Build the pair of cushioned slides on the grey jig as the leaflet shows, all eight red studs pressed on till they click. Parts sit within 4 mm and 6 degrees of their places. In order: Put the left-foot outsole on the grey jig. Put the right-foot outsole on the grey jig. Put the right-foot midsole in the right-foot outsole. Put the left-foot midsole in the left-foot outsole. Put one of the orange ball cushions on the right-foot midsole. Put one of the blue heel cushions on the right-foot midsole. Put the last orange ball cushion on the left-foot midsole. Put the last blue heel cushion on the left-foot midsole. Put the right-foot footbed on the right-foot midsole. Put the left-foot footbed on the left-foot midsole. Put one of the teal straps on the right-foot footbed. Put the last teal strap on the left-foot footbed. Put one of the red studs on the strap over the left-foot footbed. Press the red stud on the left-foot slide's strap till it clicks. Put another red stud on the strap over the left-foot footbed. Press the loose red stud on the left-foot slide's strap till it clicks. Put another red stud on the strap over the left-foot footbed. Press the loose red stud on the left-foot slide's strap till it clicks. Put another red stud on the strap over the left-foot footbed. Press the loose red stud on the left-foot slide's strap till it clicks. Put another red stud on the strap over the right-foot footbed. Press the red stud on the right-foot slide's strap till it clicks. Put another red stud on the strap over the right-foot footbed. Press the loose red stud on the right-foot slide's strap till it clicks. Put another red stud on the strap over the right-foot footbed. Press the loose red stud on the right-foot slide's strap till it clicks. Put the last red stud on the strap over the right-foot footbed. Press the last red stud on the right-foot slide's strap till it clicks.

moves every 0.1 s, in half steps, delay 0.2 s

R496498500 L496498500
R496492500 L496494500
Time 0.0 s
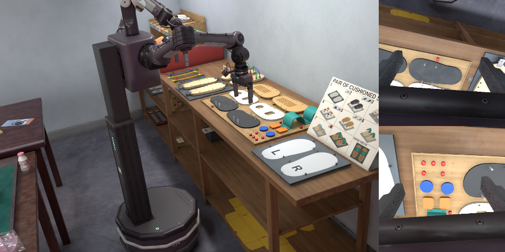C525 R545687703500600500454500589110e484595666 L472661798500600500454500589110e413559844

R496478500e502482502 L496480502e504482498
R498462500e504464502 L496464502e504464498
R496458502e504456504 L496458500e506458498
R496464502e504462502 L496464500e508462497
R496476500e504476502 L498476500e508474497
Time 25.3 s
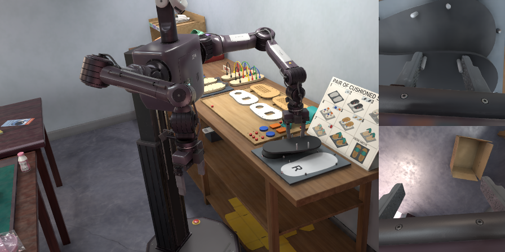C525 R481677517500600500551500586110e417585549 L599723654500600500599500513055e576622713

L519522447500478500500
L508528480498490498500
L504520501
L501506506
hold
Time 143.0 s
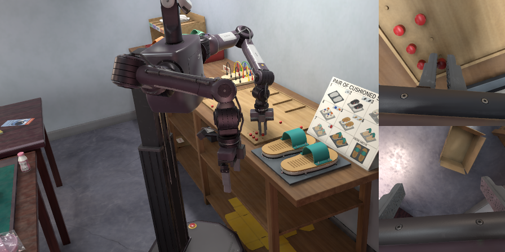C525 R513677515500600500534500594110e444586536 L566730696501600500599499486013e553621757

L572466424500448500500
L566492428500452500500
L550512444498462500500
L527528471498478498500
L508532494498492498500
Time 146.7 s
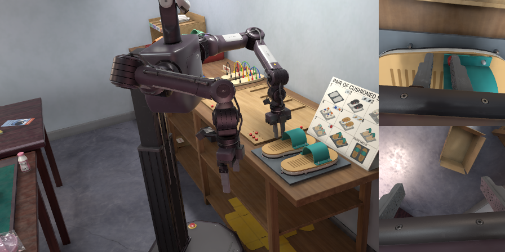C525 R512677515500600500534500594110e445585535 L581727673503600500594497534024e566623737

L486476512
L471464523
L440470548
L416486569e460492571
L408508577e452498574
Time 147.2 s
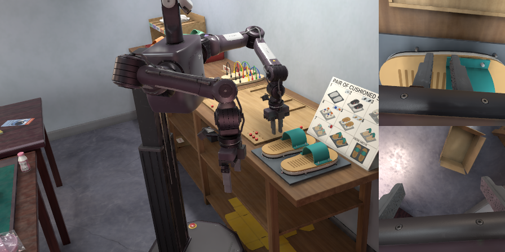C525 R513677515500600500534500594110e444586536 L574722679500600501594500534024e563621744

L416524571
L442538550500500500500
L471542525
L488528510
L496510502
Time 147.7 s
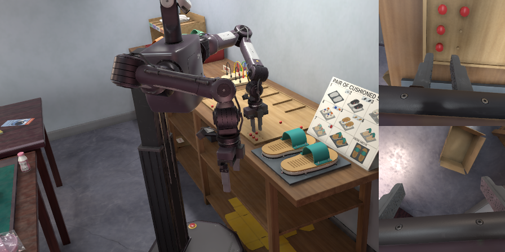C525 R513677516500600500534500594110e444585535 L556728694500600500594500534024e552623758

hold
hold
L498514502
L498532500
L498536500
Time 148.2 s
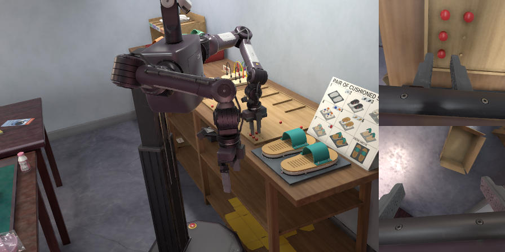C525 R513677515500600500534500594110e444585535 L556732694500600501594500534024e552624758

L500528500
L498516502
hold
hold
L500498500500500500484
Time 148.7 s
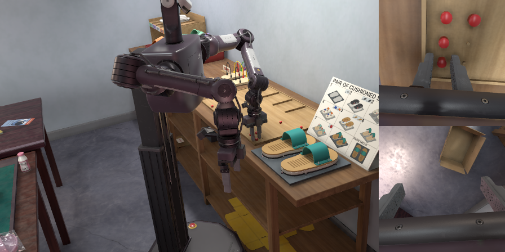C525 R513677515500600500534500594110e444585535 L556737694500600501594500534024e554627756

hold
hold
hold
hold
hold
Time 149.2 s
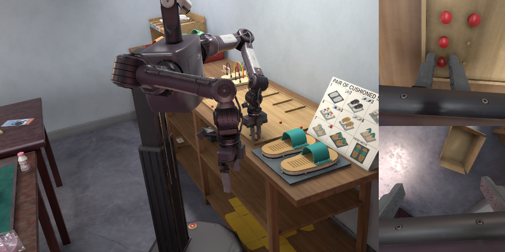C525 R513677515500600500534500594110e444585535 L556737694500600501594500534013e554627756

L498500502
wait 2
L502472500
L510444498
L534432489e506468502
L561434478e519468483
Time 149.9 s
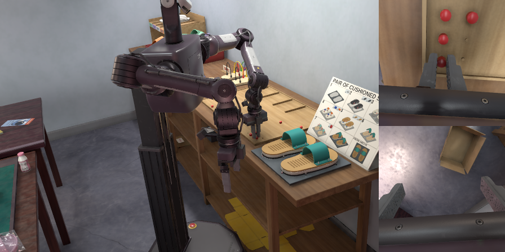C525 R513677515500600500534500594110e444585535 L557731693500600500594500534013e553625757

L587448469e531476465
L601464465500500500500e535484457
L607480463e540488449
L605492463e540494437
L589504469e534500441
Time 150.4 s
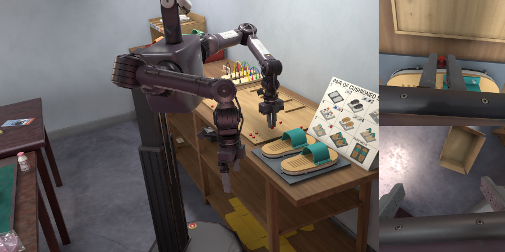C525 R513677515500600500534500594110e444586536 L581719685500600500594500534013e560619748

L567516476e526506449
L538528487
L514530498
L500522504
L498508504498500500500
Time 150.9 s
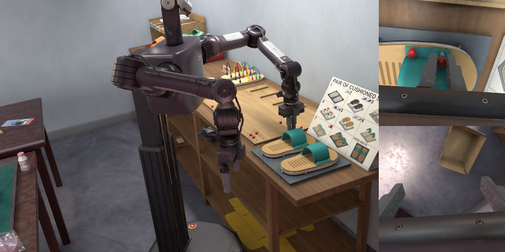C525 R513677515500600500534500594110e444586536 L597724679500600500594500534013e566620737

hold
hold
L498502502
L498504502
L498510502
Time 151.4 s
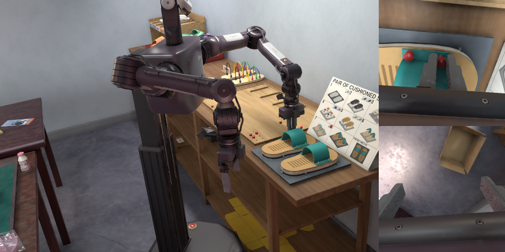C525 R513677515500600500534500594110e444586536 L597725679500600500594500534013e566621737

L498514502
L498510502
hold
hold
L498500502500500500511
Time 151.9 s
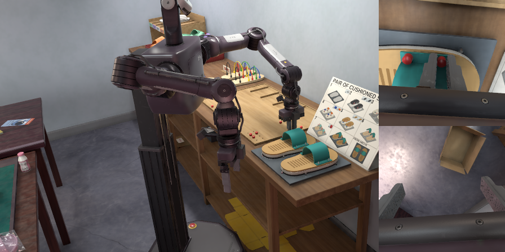C525 R513677515500600500534500594110e444586536 L597728679500600500594500534013e566622737

hold
hold
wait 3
L500496502
L500488502
L504480504
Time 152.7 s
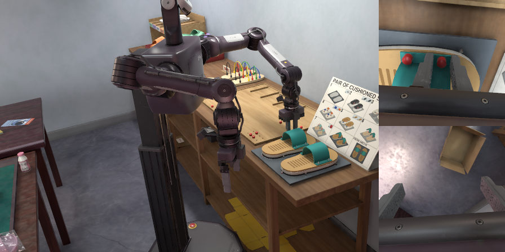C525 R513677515500600500534500594110e444586536 L597728679500600500594500534024e566622737

L514486508
L522498509
L514510508
L502518508
L494524510
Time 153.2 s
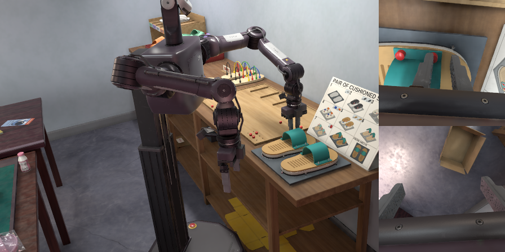C525 R513677515500600500534500594110e444586536 L600726680500600500594500534024e567622736

L490534514
L490536514
hold
hold
hold
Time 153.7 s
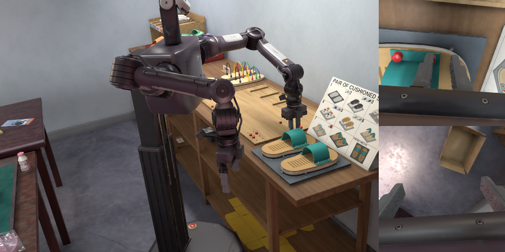C525 R512677515500600500534500594110e444586536 L600727680500600498594500534024e566623737

L494514508
L498492506
L499474520
Re500498500 L497462540e487476528
L483470581502500498500e470476559
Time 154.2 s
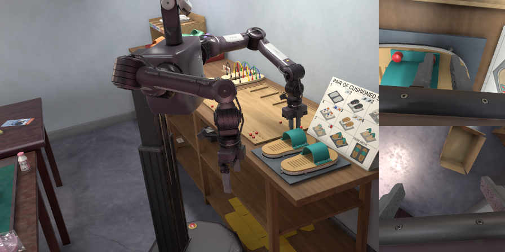C525 R513678515500600500534500594110e444586536 L601725682499600499594501534024e566622738

L478484613
L496498612
L523510593
L564520560
L591528529
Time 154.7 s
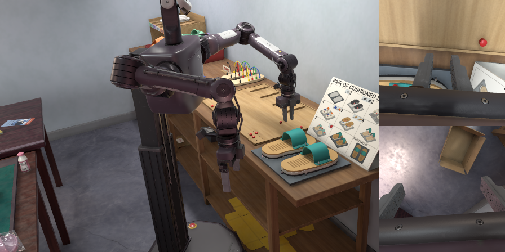C525 R512677516500600500534500594110e444586536 L600722707500600500594500534024e555619755

L576534508
L542534499
L514520500
hold
hold
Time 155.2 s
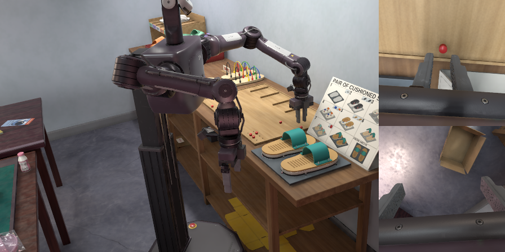C525 R513677515500600500534500594110e444586536 L616730711499600500594500534024e562623746

hold
hold
hold
L498500498
hold
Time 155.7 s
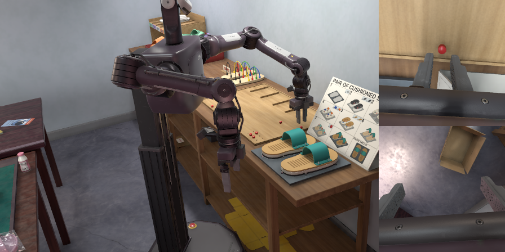C525 R513677515500600500534500594110e444586536 L616730711500600500594500534024e562623745

hold
hold
L498516502
L498532502e509508482
L498534502e509510482
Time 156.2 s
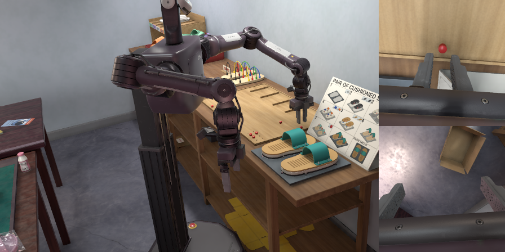C525 R513677515500600500534500594110e444586536 L616733710500600500594500534024e562624745

L500526502
L496516502
hold
hold
L498498502500500500484
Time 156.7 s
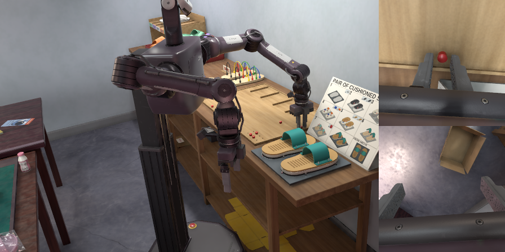C525 R513677515500600500534500594110e444586536 L616737711500600500594500534024e563625743

hold
hold
hold
hold
hold
hold
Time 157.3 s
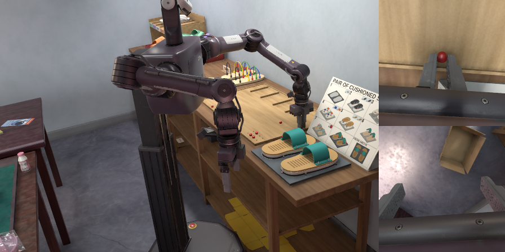C525 R513677515500600500534500594110e444586536 L616737711500600500594500534013e563625743

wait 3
L496498502
hold
L498498502
hold
hold
L492466500
L478432497
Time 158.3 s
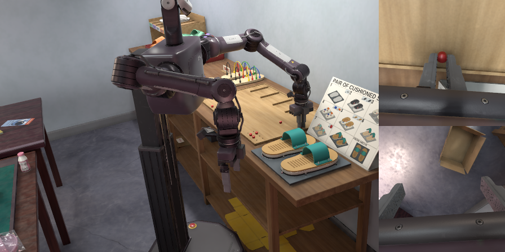C525 R513677515500600500534500594110e444586536 L616737711500600500594500534013e563625743

L444416488
L409418479
L397428459
L400440439e486482514
L425452410e517480479
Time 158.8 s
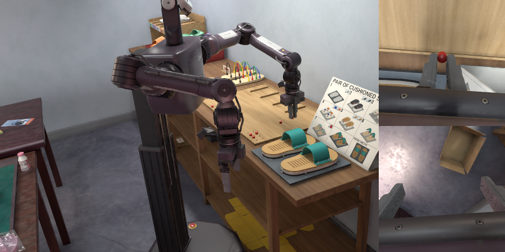C525 R512677516500600500534500594110e444586536 L599717705501600500594499534013e554618756

L454462385e546482440
L488478370e563488408
L514492367e564494384
L526504367e556502374
L528514373e542508377
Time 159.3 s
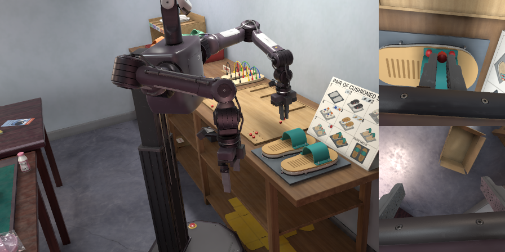C525 R513678515500600500534500594110e444586536 L591709671500600501594500534013e565614738

L519536391498500498500
L509556414
L504564452
L502560488
L498538504
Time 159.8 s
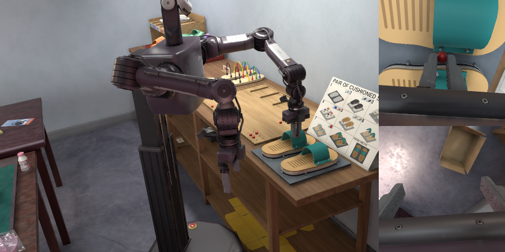C525 R513678515500600500534500594110e444586536 L595720647500600501594500534013e572621711

L498512506
hold
hold
L498500504
L498504506
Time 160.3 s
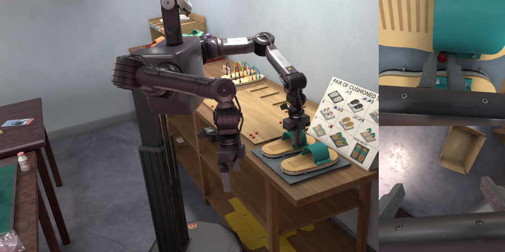C525 R513677515500600500534500594110e444586536 L595725647500600500594500534013e572623711

L498506506500500502500
L498506504
L498508502
L498510502
hold
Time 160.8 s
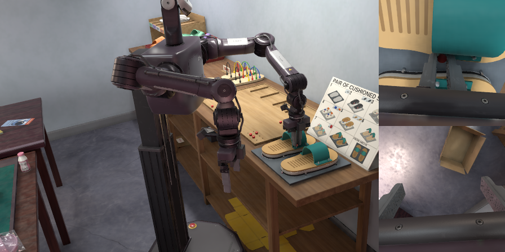C525 R513677515500600500534500594110e444586536 L595727648499600500594501534013e572624710

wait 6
L500498506
hold
hold
L498500504500500500511
hold
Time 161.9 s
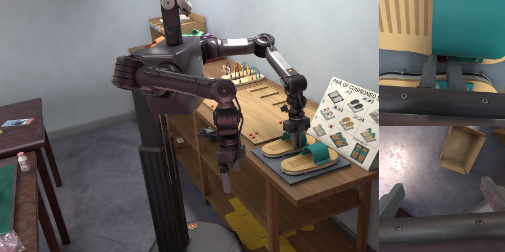C525 R513677515500600500534500594110e444586536 L595728648499600500594501534013e572625711

hold
hold
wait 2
L498492502
L496482502
L490482498
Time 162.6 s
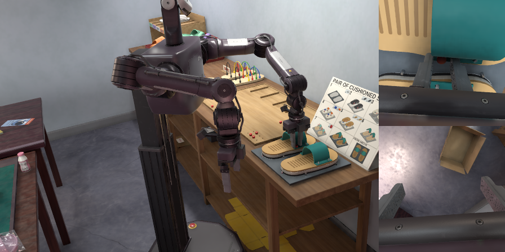C525 R513677515500600500534500594110e444586536 L595728648499600500594501534024e572625711

L480492493
L478504495
L484514501
L492522508
L492530512e500510494
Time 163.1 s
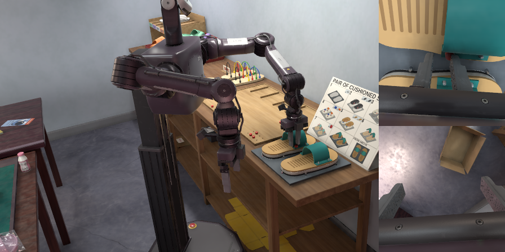C525 R513677515500600500534500594110e444586536 L591726647499600500594501534024e572625711

L490538514
hold
hold
hold
hold
